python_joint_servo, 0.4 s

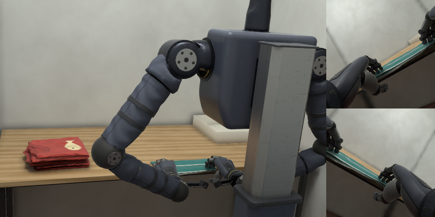R joints 0 27 -82 95 -88 -76 116, 334 -49 -4, 76 10 -64, 64 0 76, 43, tips 15 17 125, 21 76 125, 4 74 125, -13 77 122, -28 79 109. L joints -4 40 -75 99 -91 -72 125, 335 135 -5, 76 -11 -64, -65 0 -76, 43, tips 15 -17 125, 21 -76 125, 4 -73 125, -13 -77 122, -28 -79 109. Torso joints 759. Base. Camera -965 629 610, 91 -32 -24, -32 -95 7
right.servo_j([0.007, 0.477, -1.430, 1.649, -1.536, -1.332, 2.028])
right.gripper.move(0.043)
right.move_thumb(0.015, 0.017, 0.125)
right.move_index(0.021, 0.076, 0.125)
right.move_middle(0.004, 0.074, 0.125)
right.move_ring(-0.013, 0.077, 0.122)
right.move_little(-0.028, 0.079, 0.109)
left.servo_j([-0.076, 0.690, -1.313, 1.729, -1.595, -1.254, 2.179])
left.gripper.move(0.043)
left.move_thumb(0.015, -0.017, 0.125)
left.move_index(0.021, -0.076, 0.125)
left.move_middle(0.004, -0.073, 0.125)
left.move_ring(-0.013, -0.077, 0.122)
left.move_little(-0.028, -0.079, 0.109)
torso.move(0.759)
base.move(0.000, 0.000, 0.000)

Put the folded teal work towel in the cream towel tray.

right.servo_j([0.037, 0.472, -1.409, 1.643, -1.508, -1.300, 2.026])
right.gripper.move(0.044)
right.move_middle(0.004, 0.076, 0.126)
right.move_ring(-0.013, 0.077, 0.121)
right.move_little(-0.028, 0.078, 0.109)
left.servo_j([-0.030, 0.690, -1.315, 1.727, -1.555, -1.232, 2.172])
left.move_index(0.021, -0.077, 0.125)
left.move_middle(0.004, -0.075, 0.125)
left.move_little(-0.028, -0.078, 0.110)
